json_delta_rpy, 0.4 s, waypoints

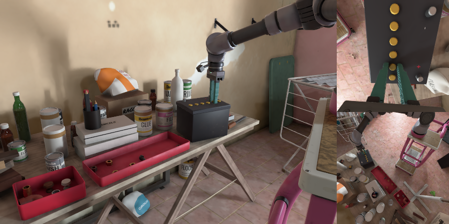R 747 -567 165, 0 -1 -100, 81 -59 0, 21. Camera 325 487 502, 50 -80 -34, -84 -54 0

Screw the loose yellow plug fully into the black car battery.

{"arm": {"position": {"x": -0.4, "y": -0.2, "z": -0.1}, "rotation": {"roll": 0.2, "pitch": 0.0, "yaw": 43.5}}}
